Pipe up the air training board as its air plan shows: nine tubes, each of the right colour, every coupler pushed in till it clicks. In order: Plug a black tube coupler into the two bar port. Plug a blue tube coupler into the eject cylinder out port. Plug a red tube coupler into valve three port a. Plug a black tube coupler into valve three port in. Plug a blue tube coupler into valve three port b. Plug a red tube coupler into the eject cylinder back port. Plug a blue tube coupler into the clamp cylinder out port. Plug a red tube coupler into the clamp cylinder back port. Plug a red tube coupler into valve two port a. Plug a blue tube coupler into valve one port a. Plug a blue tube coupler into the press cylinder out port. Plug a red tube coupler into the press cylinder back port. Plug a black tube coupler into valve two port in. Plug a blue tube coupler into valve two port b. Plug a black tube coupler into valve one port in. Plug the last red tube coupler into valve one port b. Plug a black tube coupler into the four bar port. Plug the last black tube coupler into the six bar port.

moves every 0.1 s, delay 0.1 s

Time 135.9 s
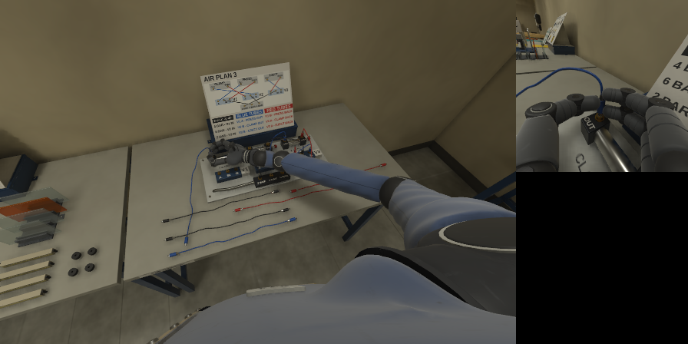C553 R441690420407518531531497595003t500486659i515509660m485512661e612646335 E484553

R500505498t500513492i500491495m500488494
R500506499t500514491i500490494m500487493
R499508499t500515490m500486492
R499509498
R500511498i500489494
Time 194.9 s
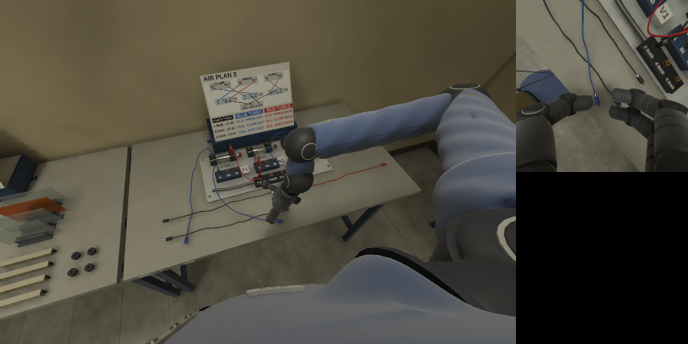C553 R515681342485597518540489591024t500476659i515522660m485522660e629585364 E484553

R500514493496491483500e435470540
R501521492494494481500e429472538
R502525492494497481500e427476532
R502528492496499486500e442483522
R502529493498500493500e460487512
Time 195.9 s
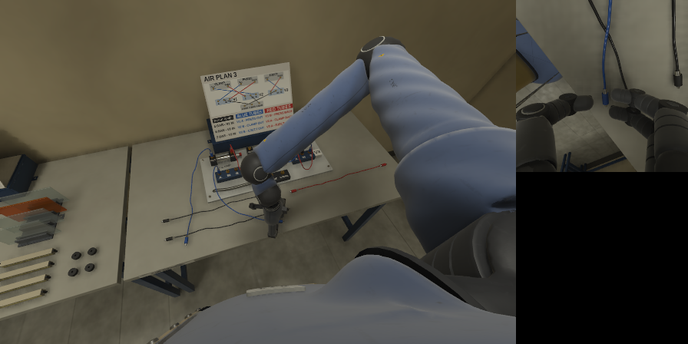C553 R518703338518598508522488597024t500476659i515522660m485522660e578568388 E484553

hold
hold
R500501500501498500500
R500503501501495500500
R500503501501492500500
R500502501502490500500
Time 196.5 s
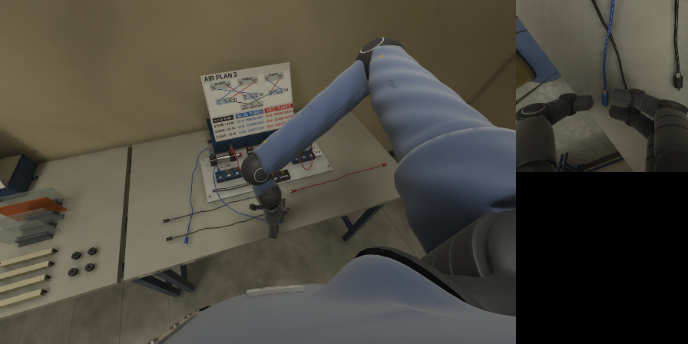C553 R518704338517598510519487597024t500476659i515522660m485522660e578569388 E484553

R501502501503489500500
R501503502503489499500
R500503501502491499500
R500503500501494500500
R500504499
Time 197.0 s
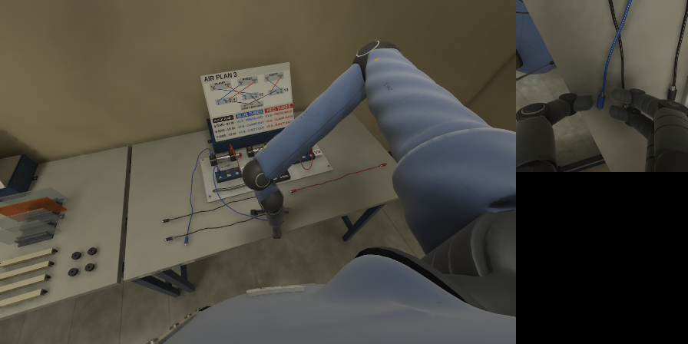C553 R519706340516597516500483599024t500476659i515522660m485522660e576570388 E484553

R500505499
R499504499
R499504498
R499504498
R499497499
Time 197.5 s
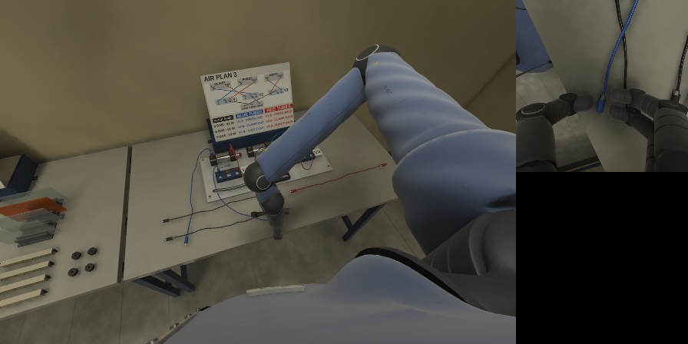C553 R519709340515597517498483599023t500477657i515522660m485522660e577572388 E484553

hold
hold
hold
hold
hold
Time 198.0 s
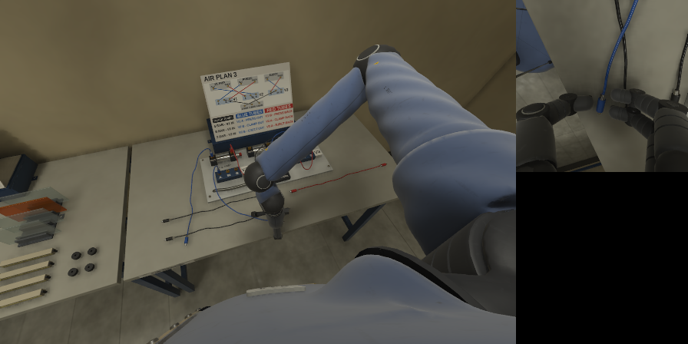C553 R519708340515597517498483599024t500476658i515522660m485522660e577572388 E484553

hold
R498499499
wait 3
Rt500505500i500495500m500495500
hold
Ri500495500m500495500
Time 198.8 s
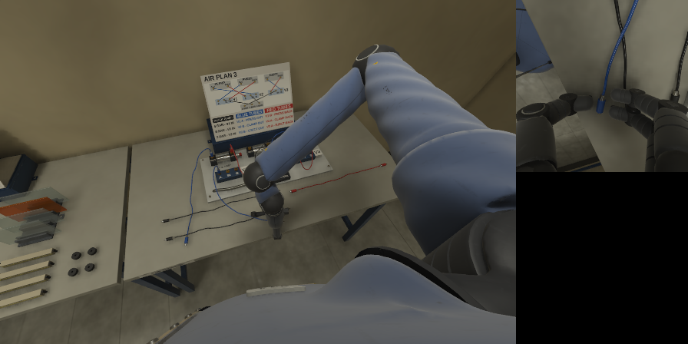C553 R519708340515597517498483599022t500477658i515521660m485521660e577572388 E484553

Rt500503500i500495500m500495500
Rt500503500i500495500m500495500
Rt500503500i500495500m500495500
Rt500504500i500494500m500495500
Rt500504500i500495500m500495500
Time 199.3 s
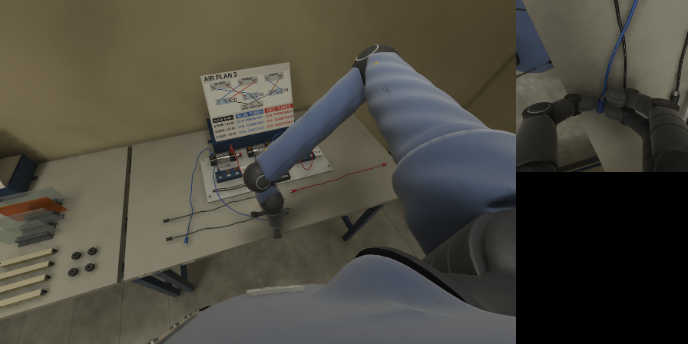C553 R519708340515597517498483599008t500483659i515513660m485513660e577572388 E484553

Rt500499500i500494500m500499500
Ri500494499m500500499
Ri500494499
R499500498t500504498i500498498m500497498
R499501498t500505498i500498498
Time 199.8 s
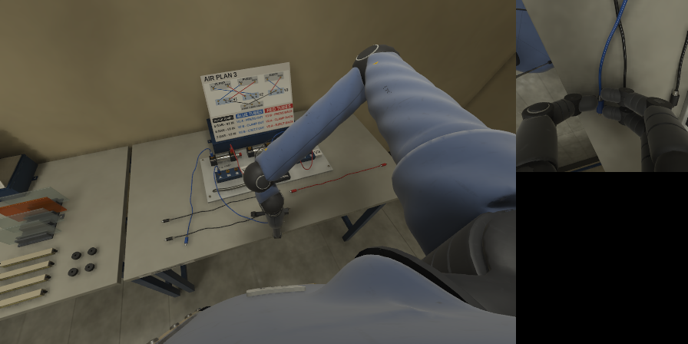C553 R519708340515597517498483599005t500482659i515507661m485512660e577572388 E484553

R500501499m500496499
hold
Rt500505498
R499501499i500497498m500495498
Rt500506498i500496498
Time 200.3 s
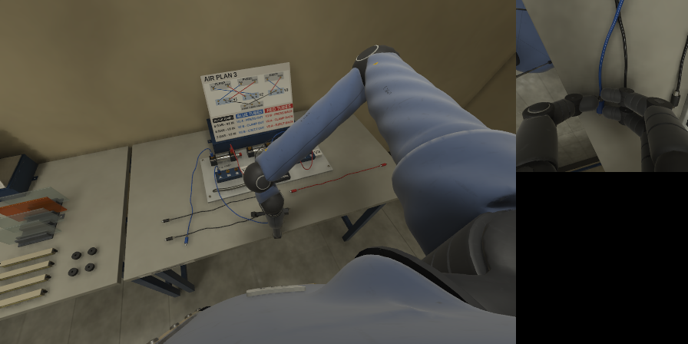C553 R519709340515597517498483599004t500483659i515507660m485512660e577573388 E484553

Rt500506497
Rt500507497m500494497
hold
Rt500507496i500495497m500493497
hold
Rt500508496i500494497
Rt500509496m500492496
R499493499
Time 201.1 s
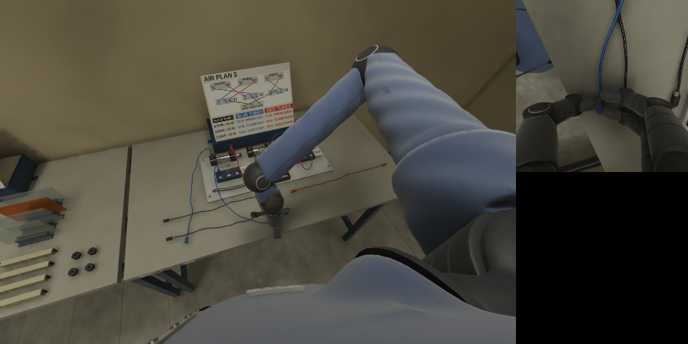C553 R519709340515597517498483599003t500484658i515507660m485512660e577573388 E484553

R499483500t500510495i500493496m500491496
R498470502501502501500
R498458505502507503500t500511494i500491495m500490495
R496453509504517506500
R496457511505527510500t500512493i500490495m500489494e528466496
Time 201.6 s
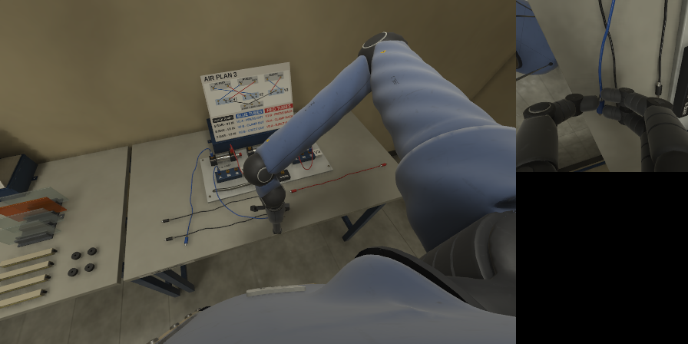C553 R518697341513598518503482598003t500484659i515507660m485512661e579563388 E484553

R496462512506533514500e536470492
R496469512505534515500t500513492i500490494m500488493
R496474512504535515500
R495477511503535515500t500514491i500489493m500487493
R495479511502534516500
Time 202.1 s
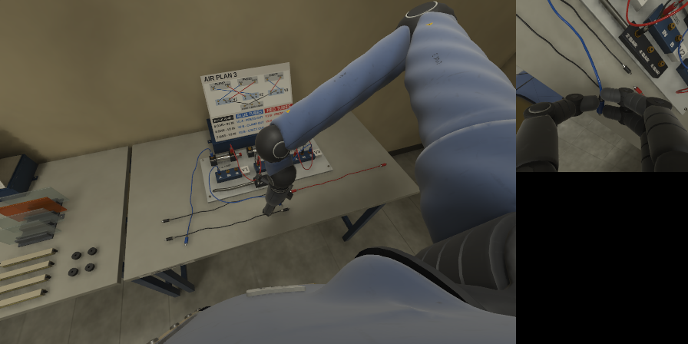C553 R516678349501597522562482576003t500484659i515507661m485512661e595550385 E484553

R495481512501533517500e545494483
R496483512500534517500
R496484511499534518500
R495485512498534518500
R495488512497533518500e542505478
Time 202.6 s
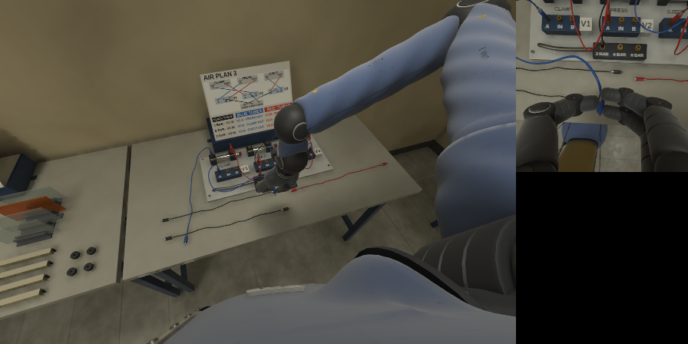C553 R513667356487595527597507521003t500484659i515507661m485512661e615545377 E484553

R495489513497533519500e542504477
R495489512496532519500e542509474
R495491512494531519500e542512473
R496491513493531520500e542512470
R496492513492531520500e539512471
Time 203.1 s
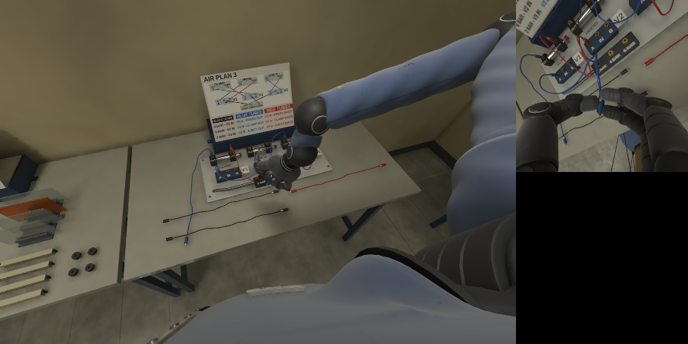C553 R510663364474591532583538459003t500484659i515507660m485512661e632549367 E484553

R495492513491531521500e537512471
R494493513490530521500
R495495512489529521500
R495494513488529521500
R495495513487529522500
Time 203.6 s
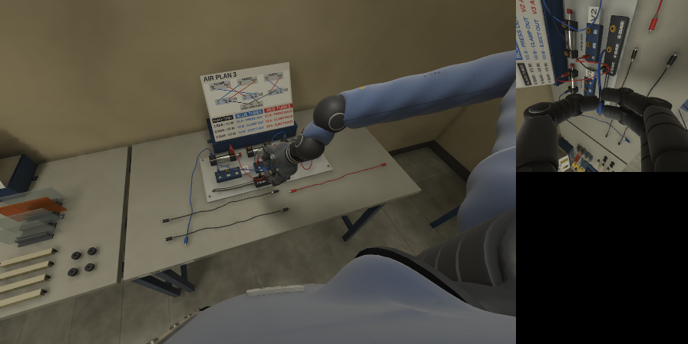C553 R507659372460585535527548416003t500484659i515507660m485512661e647554355 E484553

R495496513487528522500e525510475
R496496513486527522500e522508476
R495496514484526523500e520508477
R494497514484526523500
R495498514483525522500
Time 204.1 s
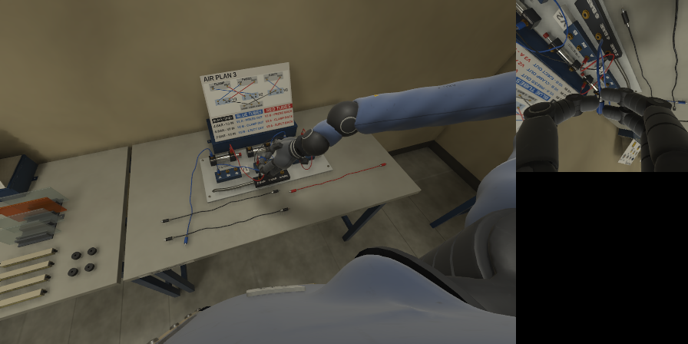C553 R505657381448576538463520409002t500484659i515507660m485511661e656558346 E484553

R495498513482524523500
R495499513481524523500
R495499514481523523500
R494499514480522523500e507508490
R495500514479521523500e504505493
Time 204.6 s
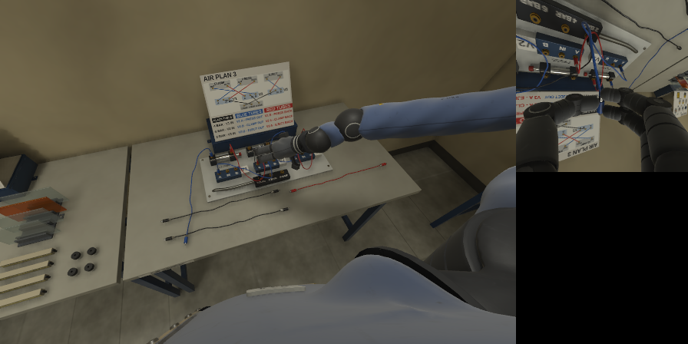C553 R502655389437566541428468439002t500484659i515507660m485512661e661563340 E484553

R494500514478520523500
R494501515477519523500
R494501515476519524500
R494501515476518524500
R494502515476517523500
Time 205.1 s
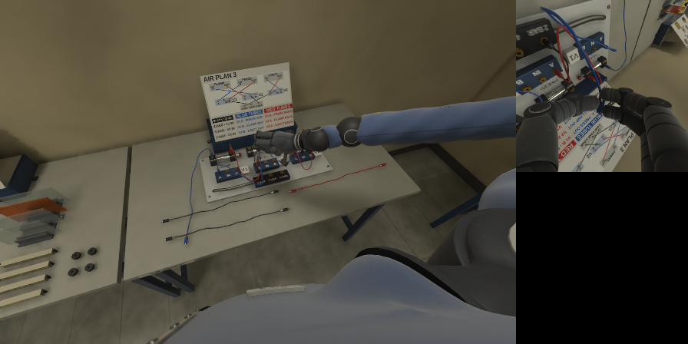C553 R499656398427554541438422493002t500484659i515506660m485512661e661568338 E484553

R494502516475516523500
R493503517474515523500e495512503
R493504517474514523500e493512505
R493505518473514523500e494514504
R494505519473513523500e492517504
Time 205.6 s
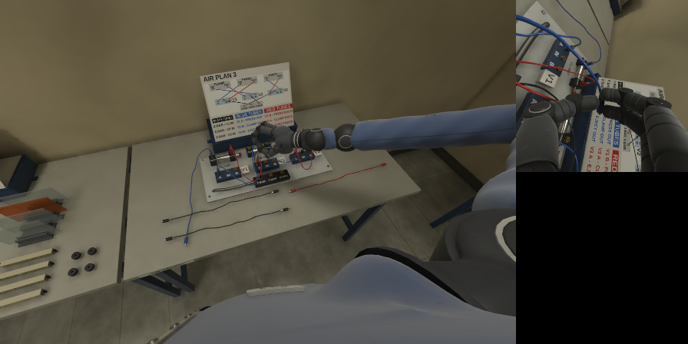C553 R495658408418541541481414548002t500484659i515506660m485512661e659575339 E484553

R493506520472511523500e489519506
R493508521472510523500e488520507
R491511522472509522500
R491515524471508522500
R491521525473507521500
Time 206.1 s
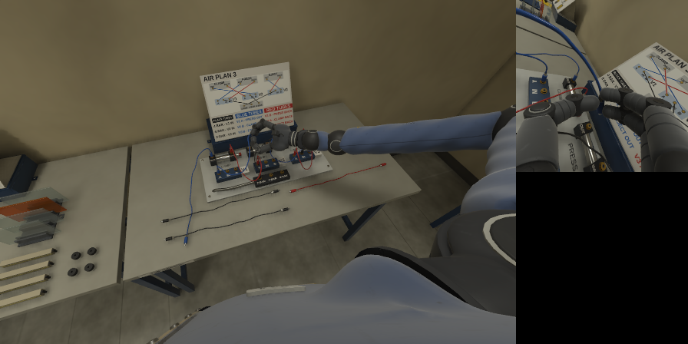C553 R491662420412527540525454585002t500484659i515506660m485512661e653584343 E484553

R491527524477506518500
R492530520483504513500e477529509
R495530514491502507500
R497526508497501502500
R498521503499501500500t500514492i500490494
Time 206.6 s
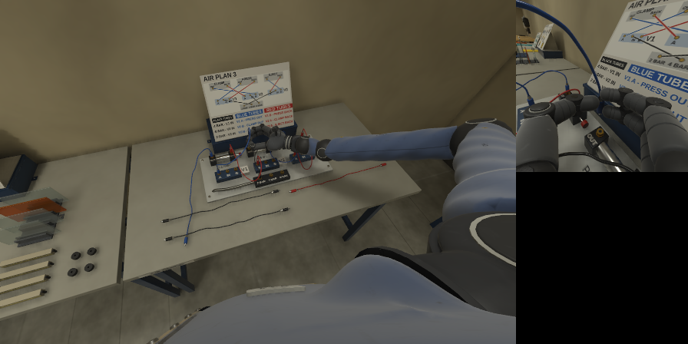C553 R487677432409516538539498592002t500484659i515506660m485512661e642599347 E484553

R499512500t500513493i500491495m500488494
Rt500511494i500492496m500489495
Ri500492495
Rt500512493m500489494
hold
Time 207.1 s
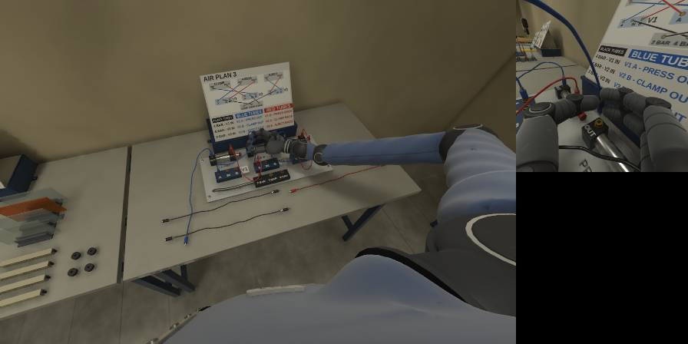C553 R487684433409517539539499592002t500484660i515506660m485512662e639604347 E484553

R499499499
hold
hold
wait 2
R499501498499500499500
R499503498
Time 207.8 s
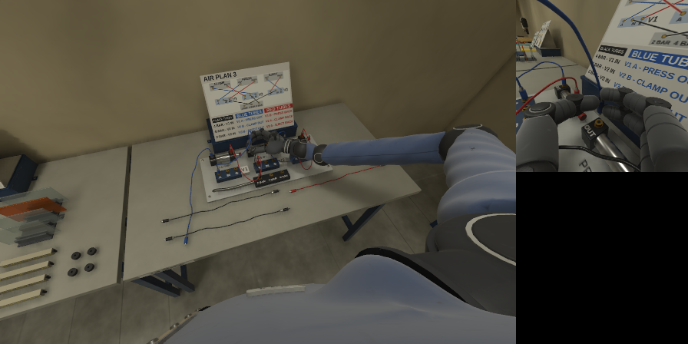C553 R487684434409517539540499592002t500484660i515506660m485512662e639604347 E484553

R499503499498501499500
R499504499497501498500
R499503499497500498500
R499503499498500498500
R499504498
